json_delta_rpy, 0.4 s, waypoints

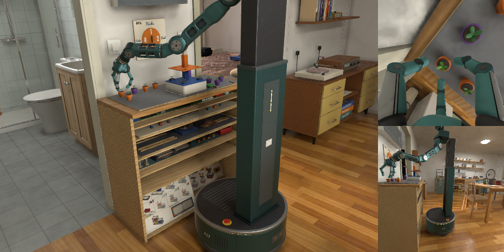R 613 347 893, 22 4 -97, -95 -19 -23, 60, tips 0 -38 153, 33 19 153, -33 19 153. Base. Camera -976 1150 1307, 72 -59 -37, -65 -76 -4

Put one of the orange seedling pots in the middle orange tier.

{"arm": {"position": {"x": 1.6, "y": -0.3, "z": -28.8}, "rotation": {"roll": 0.0, "pitch": -0.1, "yaw": 0.0}, "grip": 0.31, "thumb": {"thumb_x": 0.0, "thumb_y": 7.7, "thumb_z": 0.0}, "index": {"index_x": -6.2, "index_y": -4.2, "index_z": 0.0}, "middle": {"middle_x": 7.3, "middle_y": -4.3, "middle_z": 0.0}}}
